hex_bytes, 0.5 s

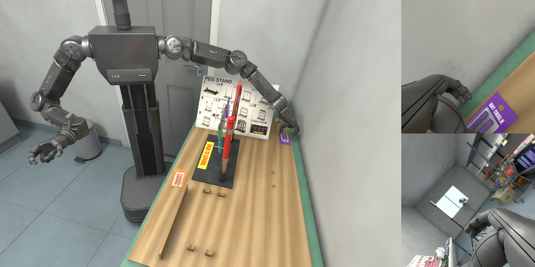R -482 476 475, 48 -7 -87, -87 0 -48, 54, tips 12 6 105, 20 73 105, 5 72 105, -8 34 55, -18 32 50. L 502 648 884, 3 99 16, -98 0 21, 54, tips 13 -6 105, 20 -72 105, 5 -73 105, -8 -34 55, -18 -33 50. Base. Camera 706, 2 60 80, 100 -4 0

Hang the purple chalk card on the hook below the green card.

80080080080080080054680080080080080080080080080080080080080080080080280D97180080080082F8027B87F47FA82D8008008308008007FD7F48007FD80D800800800
